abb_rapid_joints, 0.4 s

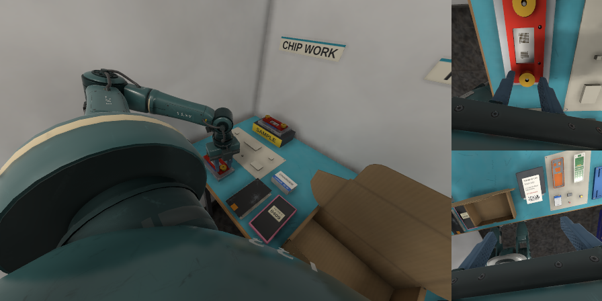R joints 156 47 -126 100 -47 101 -136, 372 -256 406, 0 0 -100, 0 -100 0, 110. L joints -39 92 19 126 -100 73 -67, 311 375 46, -1 0 -100, 96 -27 -1, 40. Torso joints 371. Base. Head 52 44. Camera 80 65 501, 45 57 -69, 79 -62 0
T_ROB_R: MoveAbsJ [156.3,47.3,-125.7,100.4,-47.1,101.3,-136.4], vmax, fine, tool0;
T_ROB_R: g_MoveTo 110.0;
T_ROB_L: MoveAbsJ [-39.3,92.5,19.3,125.8,-100.1,72.9,-67.3], vmax, fine, tool0;
T_ROB_L: g_MoveTo 40.2;
Set_torso [370.6];
Set_base [0.0,0.0,0.0];
Set_head [51.9,43.6];

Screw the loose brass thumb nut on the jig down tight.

T_ROB_L: MoveAbsJ [-32.4,87.4,24.4,128.4,-96.4,85.3,-68.3], vmax, fine, tool0;
T_ROB_L: g_MoveTo 70.2;
Set_base [-0.1,-0.1,0.0];
Set_head [51.8,43.6];
